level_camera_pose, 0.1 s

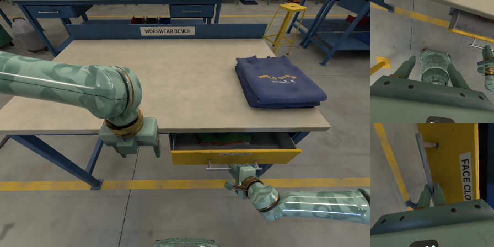R 194 607 241, -20 65 73, -1 -75 66, 11. L -119 363 189, -1 100 0, 100 1 1, 80. Base. Head 0 52. Camera 1266, 0 78 62, 100 0 0
R549652310480565573499425566011 L470591297499600500600501501080 B500500500 E500500

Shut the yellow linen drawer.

R548651316480563575500424565006
